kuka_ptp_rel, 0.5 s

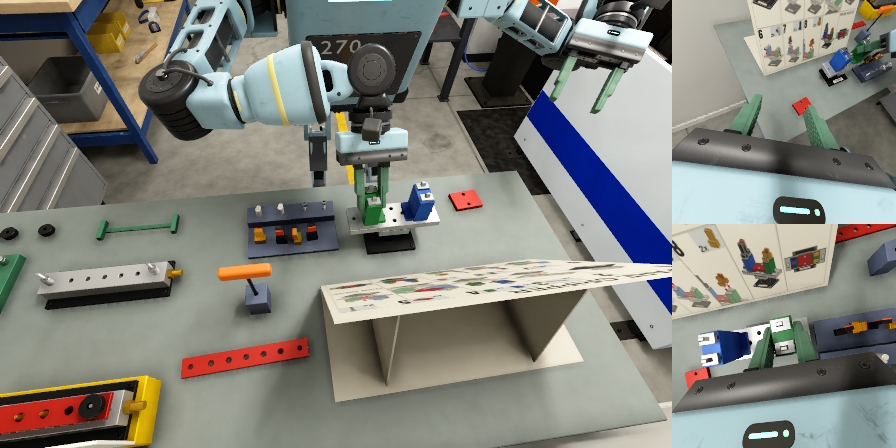R joints 101 22 -78 113 -130 99 80, 516 -50 122, 54 0 -84, 4 -100 2, 26. L joints 26 61 29 137 -92 83 4, 408 332 228, 63 -45 -64, -58 -81 0, 60. Torso joints 441. Base. Camera 858 -165 566, -56 9 -82, 12 99 2

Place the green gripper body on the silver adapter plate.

R: PTP_REL {A1 -0.46, A2 0.13, A3 -0.35, A4 0.15, A5 -0.54, A6 -0.29, A7 0.17}
R: GRIP(0.0)
